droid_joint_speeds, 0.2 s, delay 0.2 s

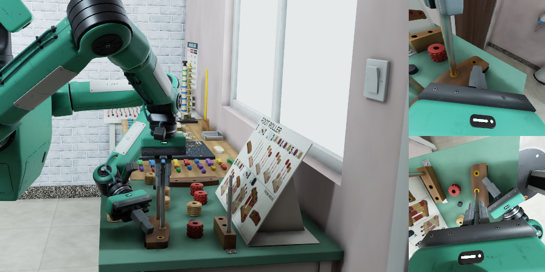R joints 131 22 -128 116 -61 59 157, 478 -82 146, 1 1 -100, -99 -10 -1, 11. L joints 97 9 -131 127 -11 -62 -62, 443 -116 32, 57 -72 -39, -79 -62 -1, 0. Torso joints 499. Camera 499 -1318 523, 6 98 -20, 100 -6 3

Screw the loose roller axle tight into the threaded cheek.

[0.01, 0.03, -0.01, 0.01, -0.03, -0.04, 0.02, 1.00, 0.00, 0.00, 0.00, 0.00, 0.00, 0.00, 0.00, 1.00, 0.000]
